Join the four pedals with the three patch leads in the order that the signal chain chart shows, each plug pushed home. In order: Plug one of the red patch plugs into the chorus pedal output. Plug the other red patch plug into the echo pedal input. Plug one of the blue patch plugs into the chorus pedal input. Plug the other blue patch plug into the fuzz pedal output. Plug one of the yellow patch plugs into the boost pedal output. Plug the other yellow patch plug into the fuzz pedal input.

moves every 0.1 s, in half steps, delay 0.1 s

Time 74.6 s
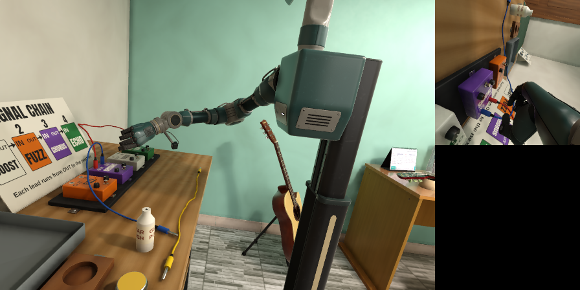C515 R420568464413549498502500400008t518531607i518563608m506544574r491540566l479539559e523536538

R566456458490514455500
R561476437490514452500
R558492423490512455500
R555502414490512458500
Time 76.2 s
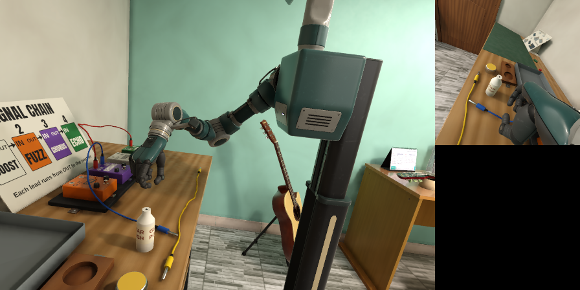C515 R467576400516598488460495408008t518531607i518563608m506544574r491540566l479539559e505553498

R519572468492508471500
R508566486493508478500
R504552496495506485500
R501534499497502492500
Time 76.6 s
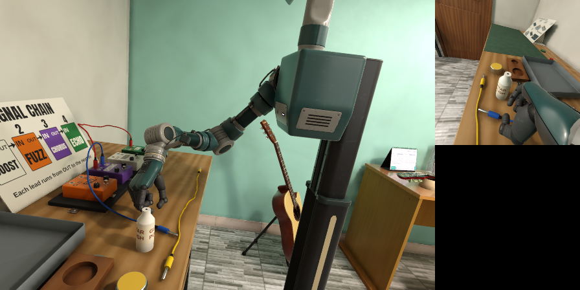C515 R471590394535592481454499411008t518531607i518563608m506544574r491540566l479539559e510559491

R501518499498500496500
hold
hold
hold
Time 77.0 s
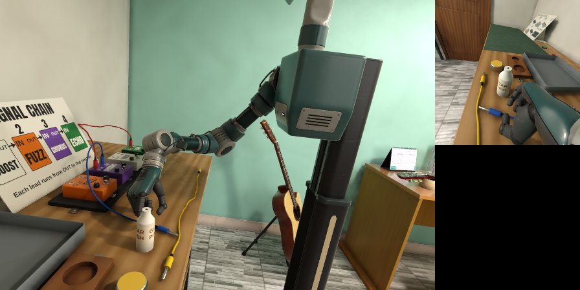C515 R471593394538590480454500411008t518531607i518563608m506544574r491540566l479539559e511560490

hold
hold
R500502500
hold
R503500500
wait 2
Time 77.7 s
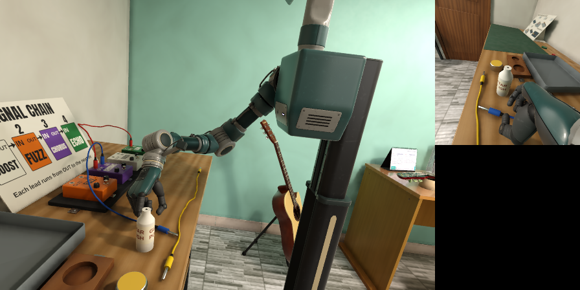C515 R471593394538591480454500411008t518531607i518563608m506544574r491540566l479539559e511560490

R521508489500496500500
R536516482500490500500
R536526482501488501500
R522530488501492501500
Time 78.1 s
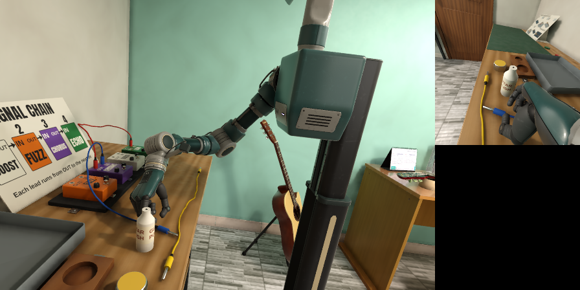C515 R474595393538590481457500410008t518531607i518563608m506544574r491540566l479539559e512561489

R511530494
R506526497
R504520498
R503514497
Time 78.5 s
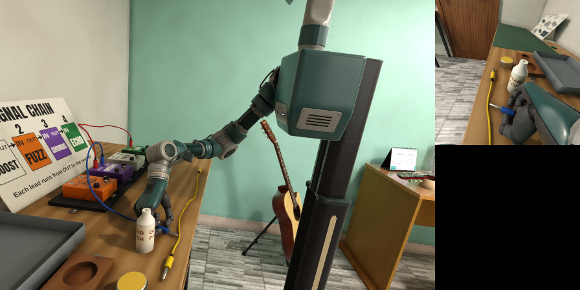C515 R477601391539591483460500408008t518531607i518563608m506544574r491540566l479539559e514562488

hold
hold
Rt500505500i501495500
hold
